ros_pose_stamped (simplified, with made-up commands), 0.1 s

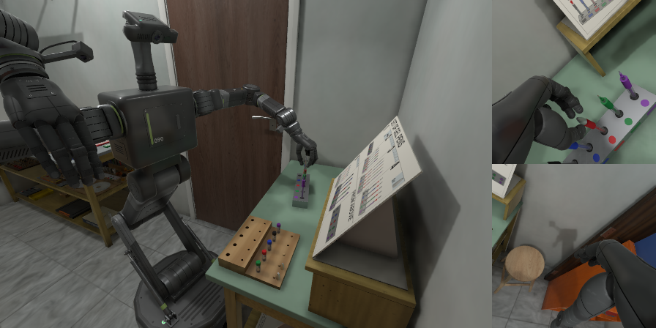R 369 -361 437, 0 0 -100, 100 0 0, 96, tips 15 -12 123, 21 106 124, 4 106 125, -13 107 122, -28 104 102. L 434 436 154, 3 0 -100, -100 -5 -3, 16, tips 15 -32 124, 24 -62 126, 7 -62 126, -10 -40 66, -22 -39 59. Base. Camera 797 -464 589, -56 72 -42, 79 61 -2
right_pose: {position: {x: 0.3693, y: -0.3614, z: 0.4366}, orientation: {x: -0.707, y: -0.707, z: 0.000, w: 0.001}}
right_gripper: {position: 0.0960}
right_thumb: {thumb_x: 0.0149, thumb_y: -0.0121, thumb_z: 0.1231}
right_index: {index_x: 0.0211, index_y: 0.1057, index_z: 0.1242}
right_middle: {middle_x: 0.0039, middle_y: 0.1063, middle_z: 0.1253}
right_ring: {ring_x: -0.0125, ring_y: 0.1067, ring_z: 0.1216}
right_little: {little_x: -0.0282, little_y: 0.1044, little_z: 0.1022}
left_pose: {position: {x: 0.4341, y: 0.4358, z: 0.1538}, orientation: {x: -0.725, y: 0.689, z: -0.010, w: 0.013}}
left_gripper: {position: 0.0155}
left_thumb: {thumb_x: 0.0149, thumb_y: -0.0316, thumb_z: 0.1243}
left_index: {index_x: 0.0239, index_y: -0.0621, index_z: 0.1256}
left_middle: {middle_x: 0.0066, middle_y: -0.0621, middle_z: 0.1256}
left_ring: {ring_x: -0.0099, ring_y: -0.0403, ring_z: 0.0659}
left_little: {little_x: -0.0217, little_y: -0.0393, little_z: 0.0590}
base: {forward: 0.0000, left: 0.0000, turn_left: 0.000}

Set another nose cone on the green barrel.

right_pose: {position: {x: 0.3692, y: -0.3615, z: 0.4366}, orientation: {x: -0.707, y: -0.707, z: 0.000, w: 0.002}}
left_pose: {position: {x: 0.4342, y: 0.4329, z: 0.1821}, orientation: {x: -0.730, y: 0.684, z: -0.010, w: 0.012}}
left_gripper: {position: 0.0158}
left_thumb: {thumb_x: 0.0147, thumb_y: -0.0312, thumb_z: 0.1244}
left_middle: {middle_x: 0.0066, middle_y: -0.0620, middle_z: 0.1256}
left_ring: {ring_x: -0.0099, ring_y: -0.0399, ring_z: 0.0666}
left_little: {little_x: -0.0209, little_y: -0.0397, little_z: 0.0586}
base: {forward: -0.0001, left: -0.0001, turn_left: 0.000}
